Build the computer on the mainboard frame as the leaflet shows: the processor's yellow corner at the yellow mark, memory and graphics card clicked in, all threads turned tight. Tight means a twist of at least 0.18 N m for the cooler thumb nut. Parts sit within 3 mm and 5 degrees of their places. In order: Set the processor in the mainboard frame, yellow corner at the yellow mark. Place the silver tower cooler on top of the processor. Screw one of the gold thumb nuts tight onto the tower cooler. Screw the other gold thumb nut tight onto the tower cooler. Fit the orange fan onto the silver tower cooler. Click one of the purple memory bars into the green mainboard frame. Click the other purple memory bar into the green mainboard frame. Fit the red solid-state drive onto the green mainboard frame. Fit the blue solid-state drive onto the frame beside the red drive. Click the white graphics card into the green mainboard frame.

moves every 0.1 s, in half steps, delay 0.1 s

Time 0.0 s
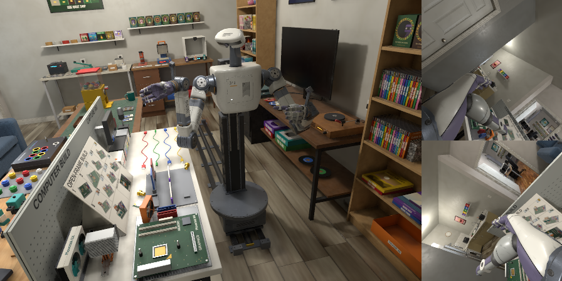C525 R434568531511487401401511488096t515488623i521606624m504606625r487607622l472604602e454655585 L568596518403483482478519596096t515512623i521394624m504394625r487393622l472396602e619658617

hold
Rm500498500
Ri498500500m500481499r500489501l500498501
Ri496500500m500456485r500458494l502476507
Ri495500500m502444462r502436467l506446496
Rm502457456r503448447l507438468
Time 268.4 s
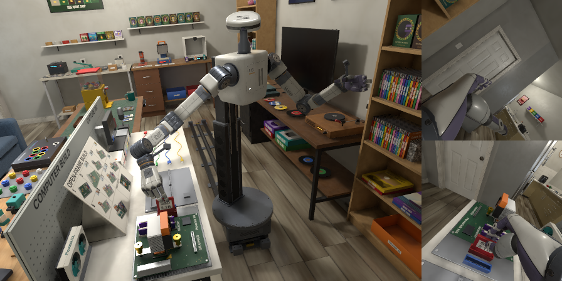C525 R441659459527596492518487403000t516539624i524554625m507554625r490543556l478542551e439621565 L646575539427483434431519570096t515512623i521394624m504394625r487393622l472396602e638637649

R499512502
R499506502t505533483i495482491m498482489
R500504500t501512496i498494498m499493497
Rt500499500i499501500m500501500
Rt500497500i499503500m500503500
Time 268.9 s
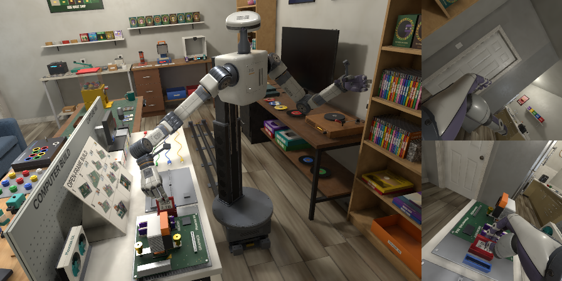C525 R441659459527596493518488402002t516537624i525554626m506554626r490543556l478542551e439621565 L645575538427483434431519570096t515512623i521394624m504394625r487393622l472396602e638637649

Rt500496500i500505500m500505500
Rt500495500i500507500m500507500r500498504l500499504
Rl500499503
Rt499499500i499502500m500503500r500498507l501498506
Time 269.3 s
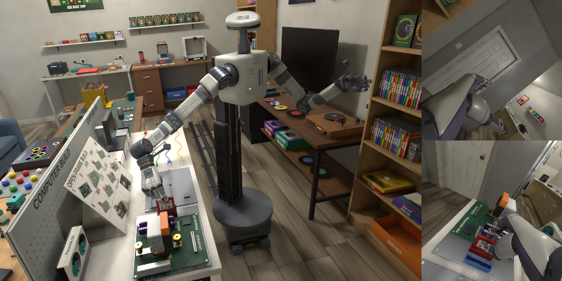C525 R441659459527596493518488402013t516533624i524560626m506560626r490542557l478541552e439621565 L646575538427483434431519570096t515512623i521394624m504394625r487393622l472396602e638637649

Rl500499503
Rm500499499r500500503
Rr500500502l500500502
Rm500499500r500500502
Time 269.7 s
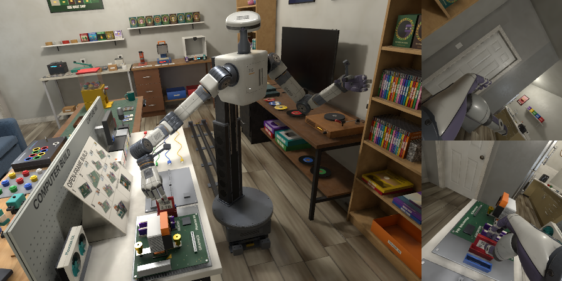C525 R441659459527596493518488402014t515532624i523561626m506561625r490541564l478540558e439621565 L646575538427483434431519570096t515512623i521394624m504394625r487393622l472396602e638637649

hold
Rr500500502l500500502
R500490500t500495500i500505500m500505500
R499470502r500499501
R492454516500510500500m500505500l501499501e481488525
R483454541500528500500e475496560
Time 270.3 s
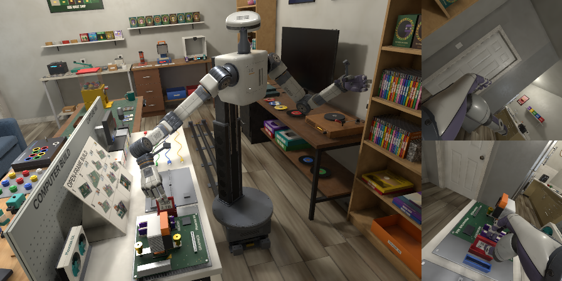C525 R441655460527596493518488402022t515528624i523565626m507565625r490540566l478540559e437620567 L646575538427483434431519570096t515512623i521394624m504394625r487393622l472396602e638637649

R474464562500544500500e480510587
R470474573500556500500
R469484574500562498500
R470490571500564498500
